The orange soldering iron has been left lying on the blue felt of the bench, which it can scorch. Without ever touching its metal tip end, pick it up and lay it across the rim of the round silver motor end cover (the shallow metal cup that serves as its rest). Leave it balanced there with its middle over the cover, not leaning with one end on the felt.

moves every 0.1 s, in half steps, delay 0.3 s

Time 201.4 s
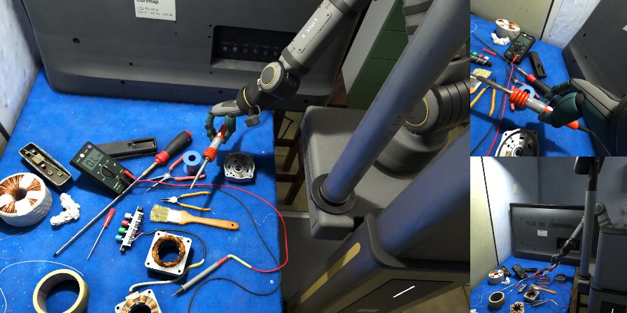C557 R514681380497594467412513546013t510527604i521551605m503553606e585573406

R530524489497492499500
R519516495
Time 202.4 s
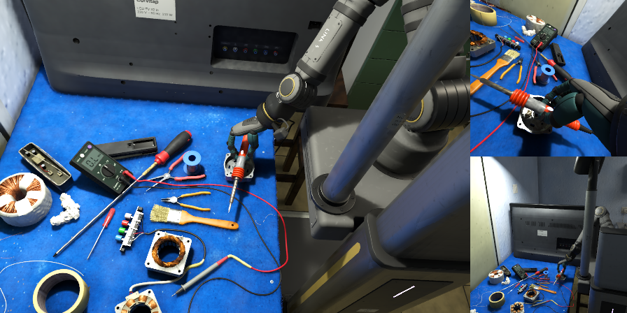C557 R525689375504593464407517532013t512526604i516552605m502551605e589580414

hold
hold
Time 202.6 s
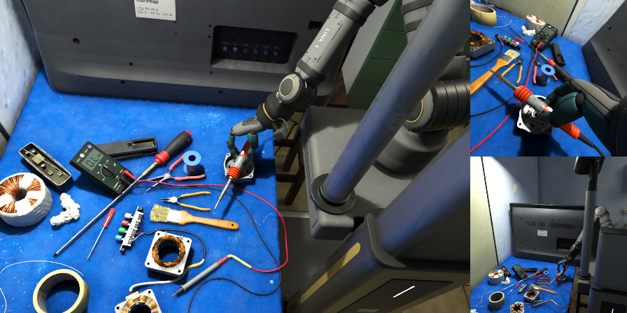C557 R525689375504593464407517532012t514527604i515553605m502550605e589580414

hold
Rt501533483m502489494
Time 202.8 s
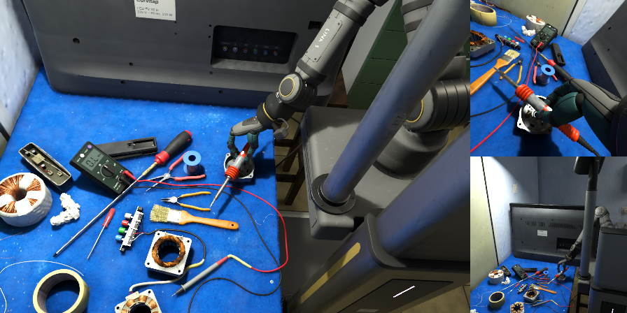C557 R525689375504593464407517532012t515527604i515553605m502550605e589580414

hold
hold
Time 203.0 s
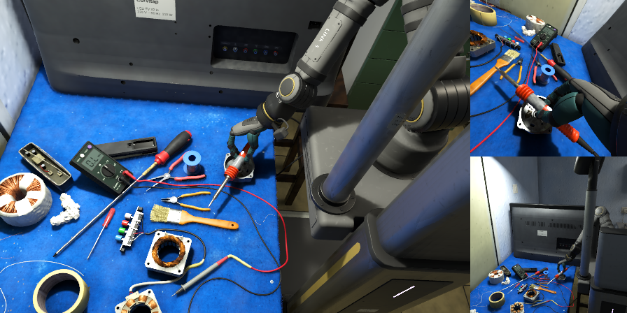C557 R525689375504593464407517532012t516527604i515553605m502550604e589580414

hold
hold
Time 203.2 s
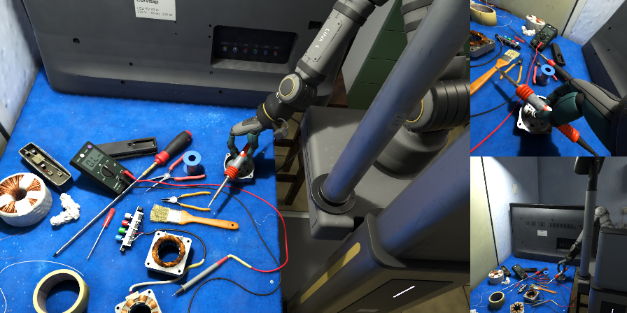C557 R525689375504593464407517532012t515527604i515553605m502550605e589580414

Rt500533483
hold
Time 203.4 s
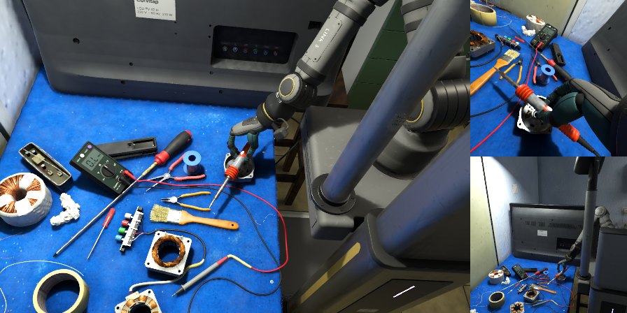C557 R525689375504593464407517532012t515527604i515553605m502550605e589580414

hold
hold
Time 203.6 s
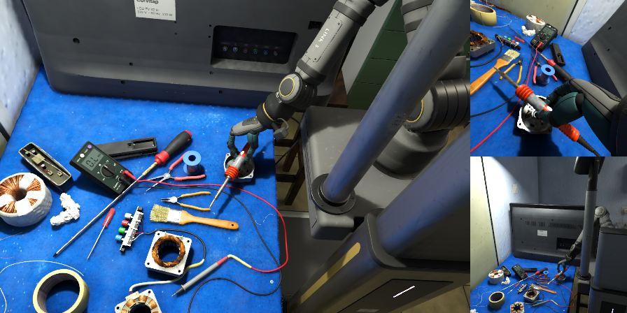C557 R525689375504593464407517532012t515527604i515553605m502550605e589580414

hold
hold
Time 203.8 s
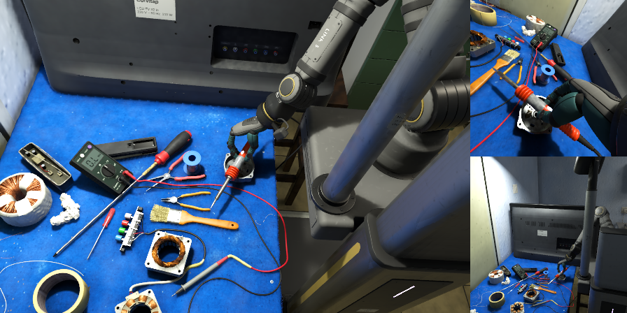C557 R525689375504593464407517532012t513527604i515553605m502551605e589580414

hold
hold
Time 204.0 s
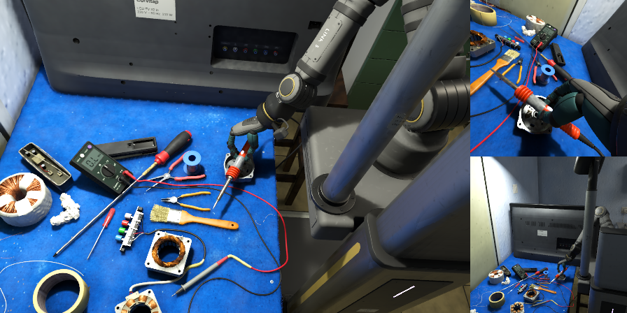C557 R525689375504593464407517532013t513527604i515553605m502551605e589580414

Rt501532483
hold
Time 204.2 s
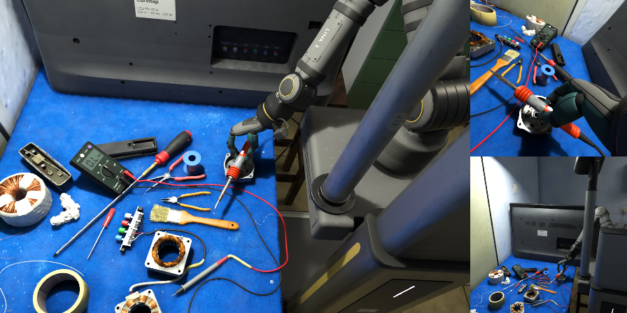C557 R525689375504593464407517532013t513527604i515553605m502551605e589580414

hold
hold
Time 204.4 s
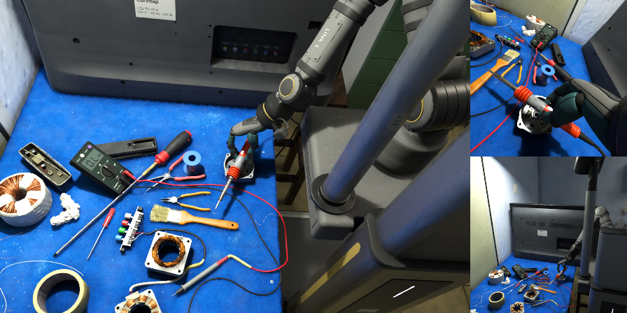C557 R525689375504593464407517532013t512527604i515553605m502551605e589580414

hold
hold
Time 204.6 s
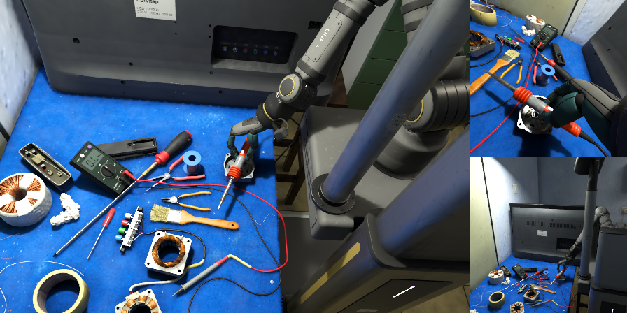C557 R525689375504593464407517532013t511527604i515553605m502552605e589580414

Rt506532484m502485493
hold
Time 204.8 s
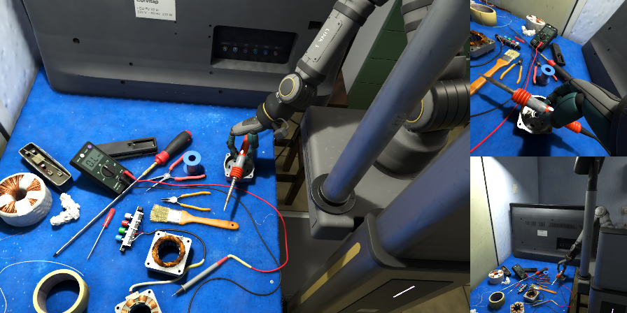C557 R525689375504593464407517532013t509527604i515553605m502553605e589580414

hold
hold
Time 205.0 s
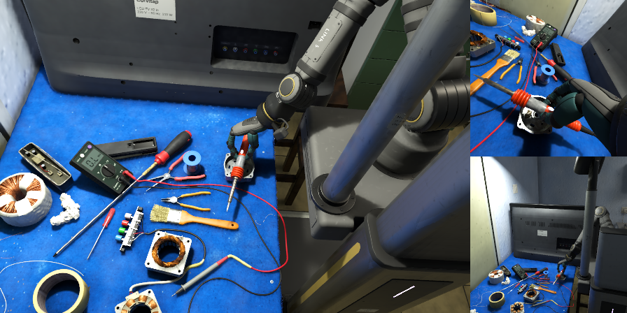C557 R525689375504593464407517532013t508527604i516552605m502553605e589580414

hold
hold
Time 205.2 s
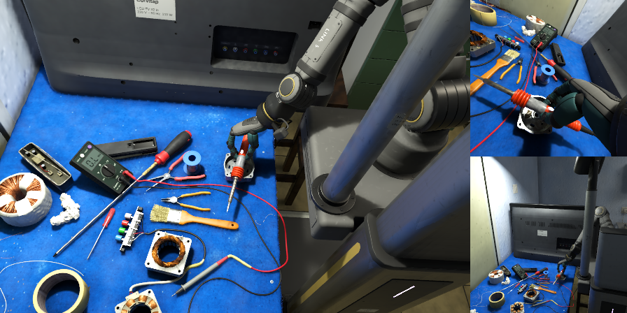C557 R525689375504593464407517532013t508527604i516552605m502553605e589580414

hold
hold
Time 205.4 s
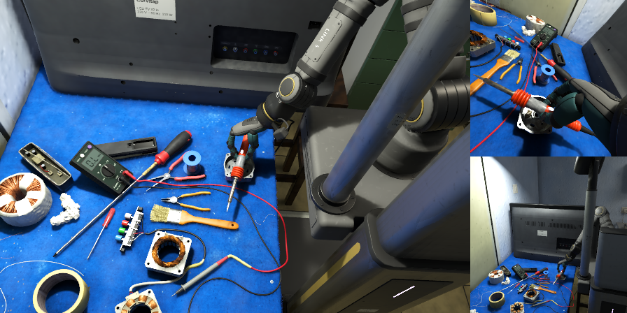C557 R525689375504593464407517532013t508527604i515552605m502553605e589580414

hold
Rt508532484
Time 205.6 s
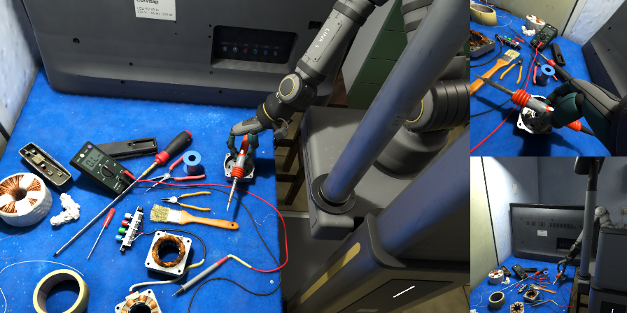C557 R525689375504593464407517532013t508527604i515552605m502553605e589580414

hold
hold
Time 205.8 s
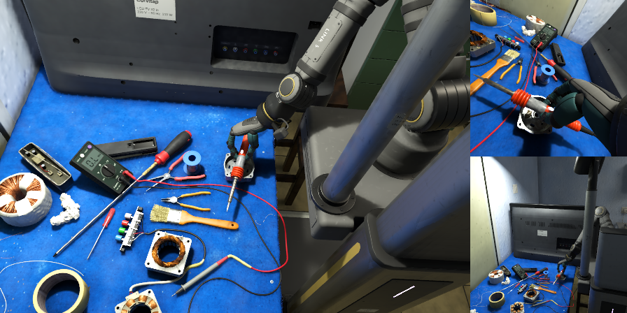C557 R525689375504593464407517532013t508527604i515552605m502553605e589580414

hold
hold
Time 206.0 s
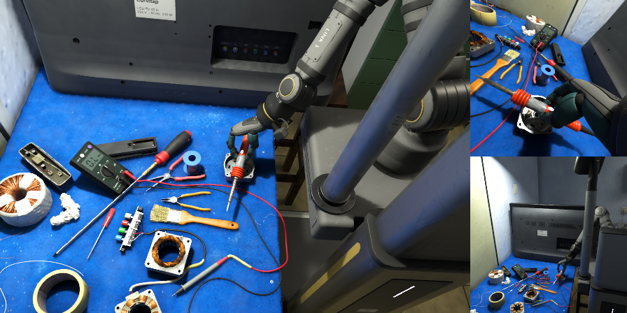C557 R525689375504593464407517532013t509527604i515553605m502553605e589580414

hold
hold
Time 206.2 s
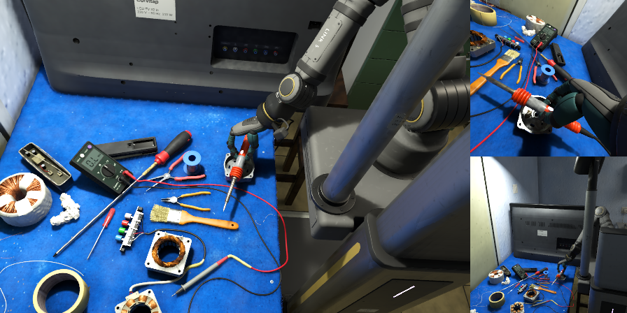C557 R525689375504593464407517532013t510527604i515553605m502552605e589580414

hold
hold
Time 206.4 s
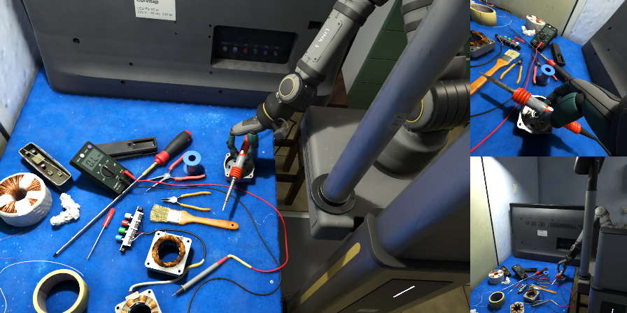C557 R525689375504593464407517532013t510527604i515553605m502552605e589580414

R504508500498500501500e507522519
R506516500497500503500e515540535
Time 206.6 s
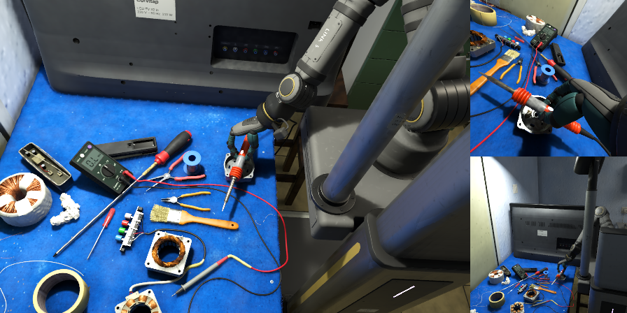C557 R525689375504593464407517532013t510527604i515553605m502552605e589580414

R506520498495500504500e517550541
R506516498e515544535
R504514499e512536526
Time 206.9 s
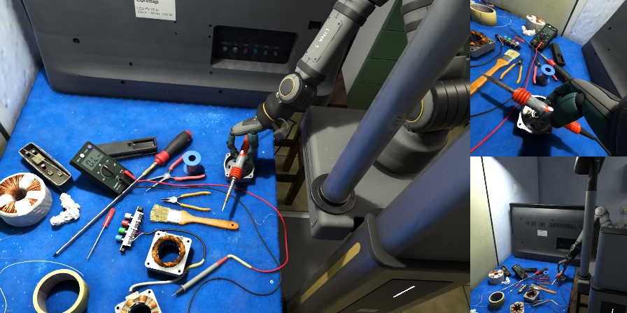C557 R525690375504593463407517532013t510527604i515553605m502552605e590583417

R503512501499500503500e507528519
R503508501e504518511
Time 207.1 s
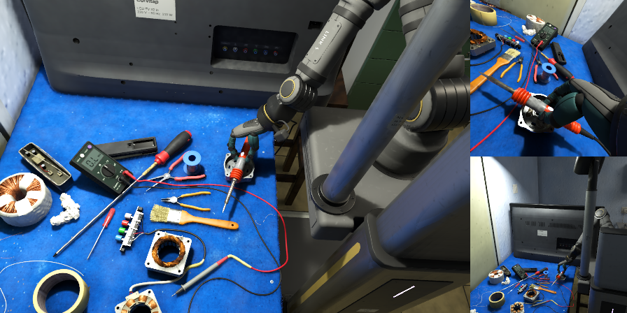C557 R526692375503592462407516532013t510527604i515553605m502552605e591587420

Re502508506
hold
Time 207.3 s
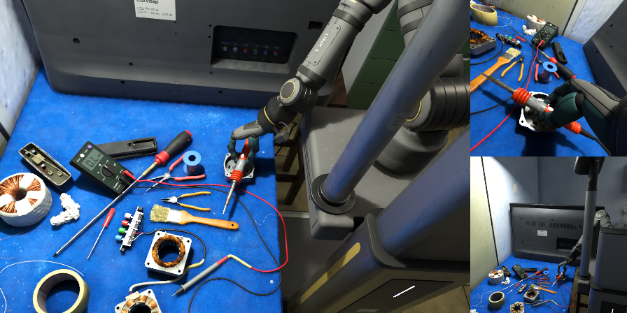C557 R526692375503592461407516532013t510527604i515553605m502552605e591589421

hold
hold
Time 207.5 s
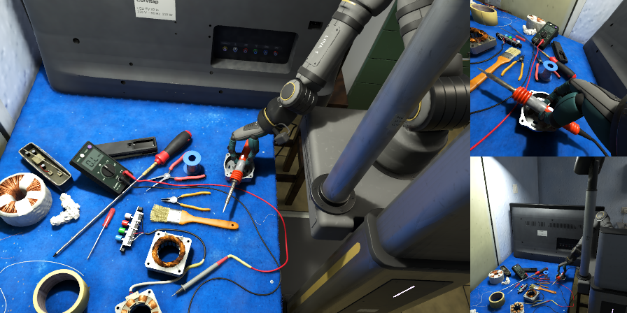C557 R526693375502592461406515532013t510527604i516553605m502552605e592591423

hold
hold
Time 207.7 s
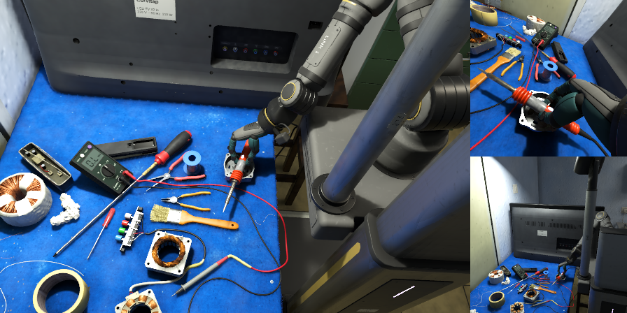C557 R526693375502592461406515532013t510527604i516553605m502552605e592591423

Rt505528487i501481492m502487494
Rt502512496i501492497m501495498
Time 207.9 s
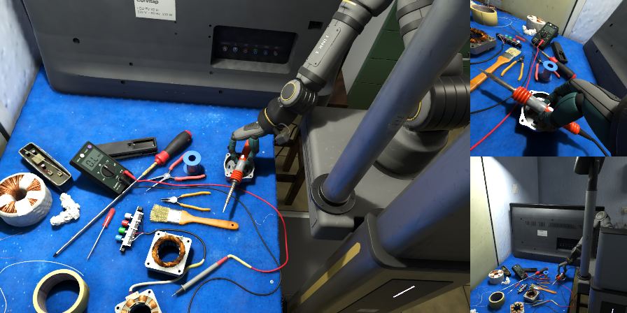C557 R526693375502592461406515532013t510527604i516553605m502552605e592591423

Rt500499500i500501500m500501500
Rt500499500
Rt500499500i499502500m500502500
Rt500499500i499502500m500502500
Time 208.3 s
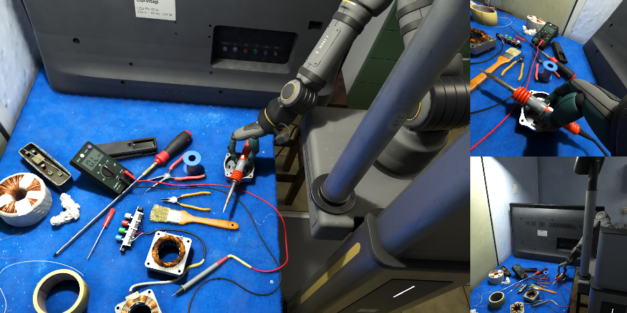C557 R526693375501592461406515532014t511527604i516553605m502552605e592591423

Ri500502500m500503500
R502496499t501495500i501505500m500504500
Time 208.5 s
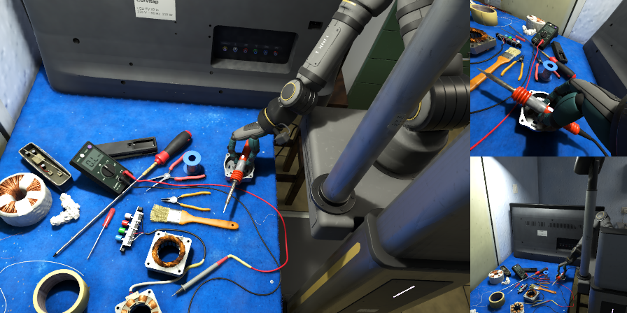C557 R526694375502592461406515532017t510524604i516554605m502554605e592591423

R502492499t502497500i501503500m501502500
R502486499t502495500i502505500m501504500
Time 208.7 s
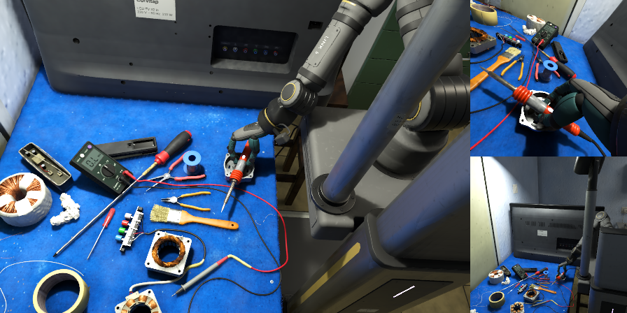C557 R526694375502592461406515532019t510524604i515556605m502555605e592591423

R501482502t501498500i501501500m501502500
R501472502504500499500t501496500i501504500m501505500
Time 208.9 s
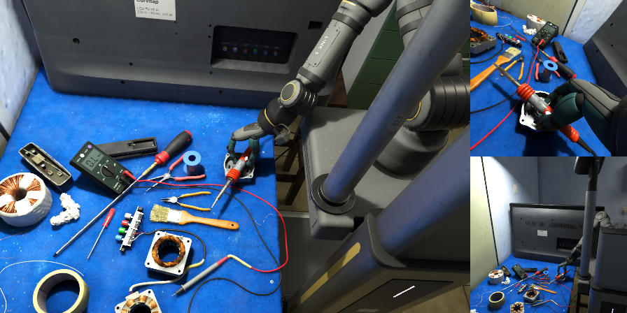C557 R526694375502592461406515532022t510523604i515557605m502557605e592591423

R498464501508500497500t501498500i501501500m501502500
R496448500511500496500t500494500i501505500m500506499
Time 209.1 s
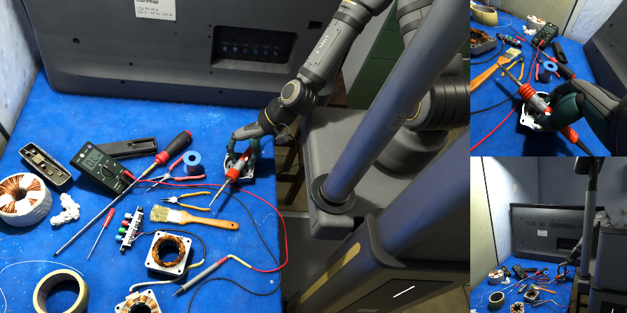C557 R526692375502592461406515532028t512519604i517560605m503559605e593589422

R494434500515500494500t500498500i500501500m500501499
R494432500518500496500t500493500i500506500m500506500
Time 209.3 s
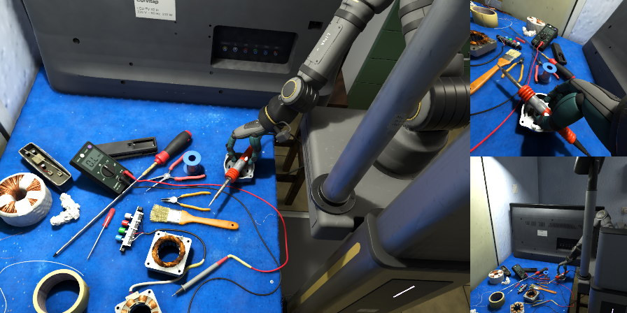C557 R526690375502593462406515532031t512518604i517562605m503561606e592585419

R496438500516500496500e502408382
R497458499e503438409
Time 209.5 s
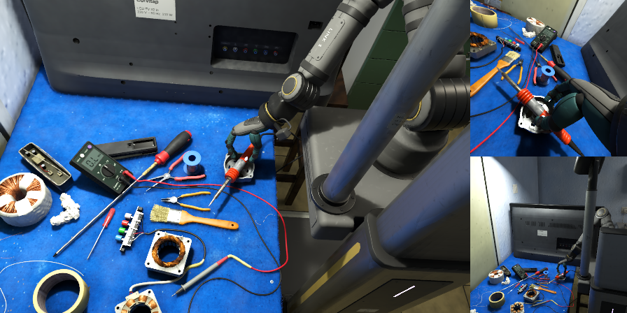C557 R526686375503594465407515532035t512516604i518564605m503563605e592577413

R500478500504500499500t500498500m500502500e502468446
Re500490483
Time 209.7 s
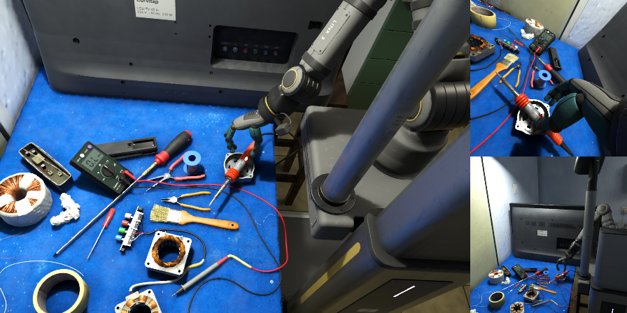C557 R525680375505596471407515533040t512513604i518566605m503565605e592568403

hold
R501498502
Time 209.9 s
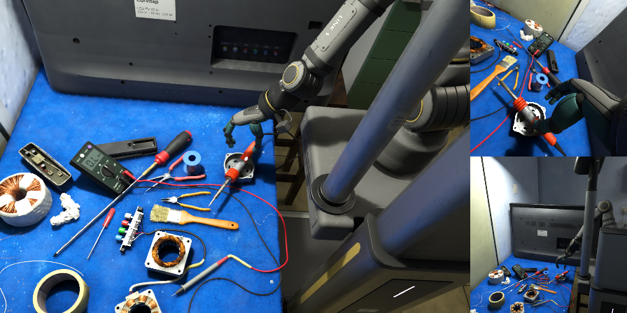C557 R525676375505596473407514534045t513510604i518568605m503568605e592565397

hold
hold
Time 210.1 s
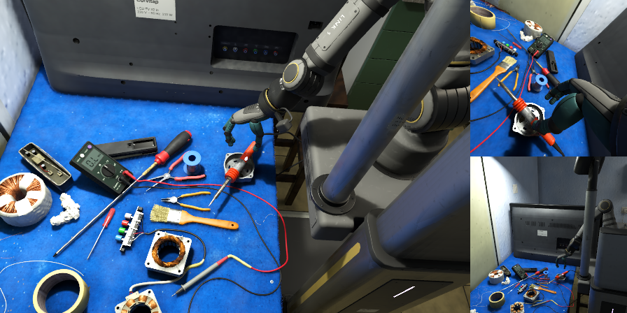C557 R525676375506596473407515534046t512510604i518568605m503568605e592564396

hold
hold
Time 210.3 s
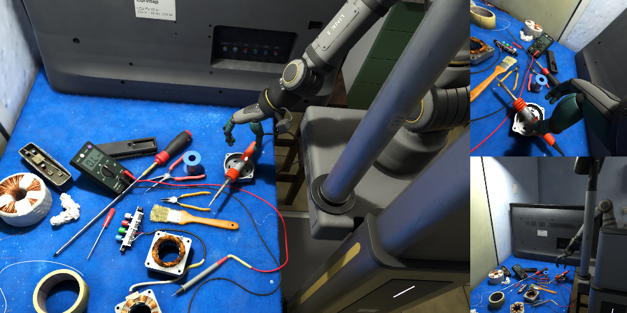C557 R525676375506596473407515534046t512510604i518568605m503569605e592564396

hold
hold
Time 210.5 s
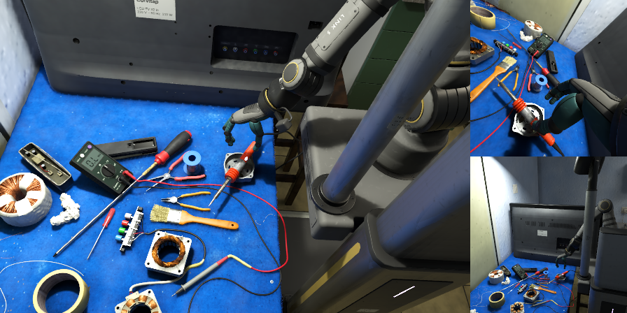C557 R524676375506596473407515534046t512510604i518568605m503569605e592564396

hold
hold
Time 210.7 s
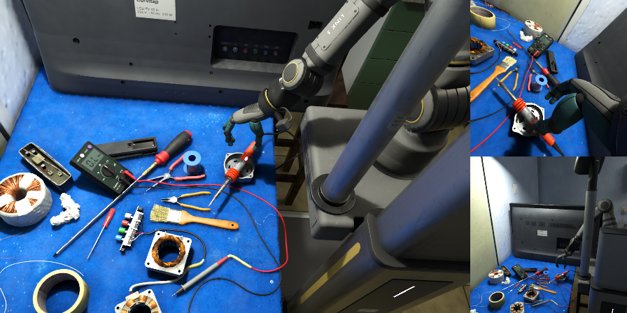C557 R524676375506596473407515534046t512510604i518568605m503569605e592564396

hold
hold
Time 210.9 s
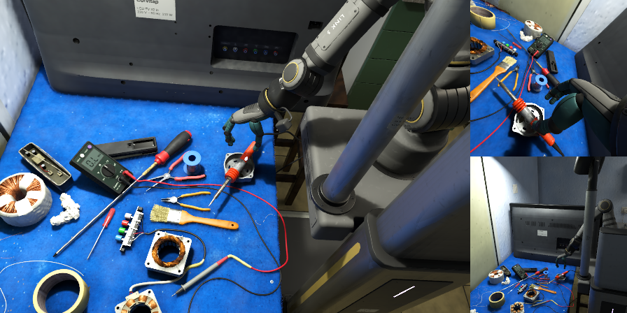C557 R524676375506596473407515534046t512510604i518568605m503569605e592564396

hold
hold
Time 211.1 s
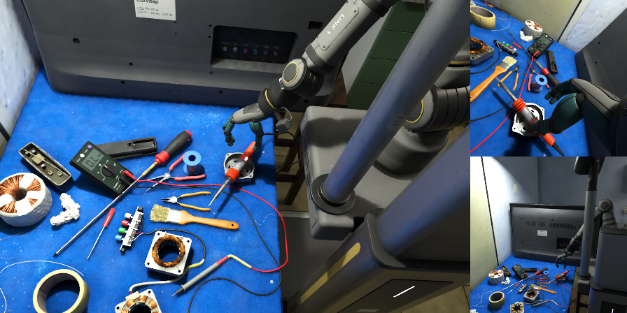C557 R524676375506596473407515534046t512510604i518568605m503569605e592564396

hold
hold
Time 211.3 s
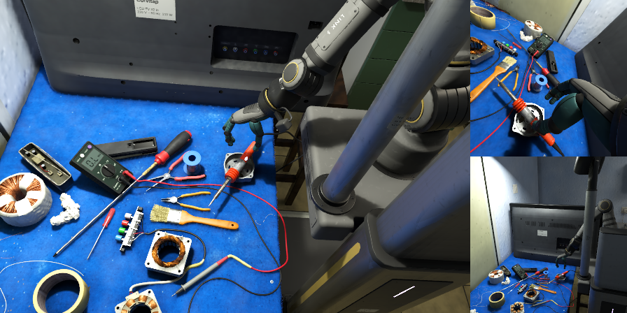C557 R524676375506596473407515534046t512510604i518568605m503569605e592564396

hold
hold
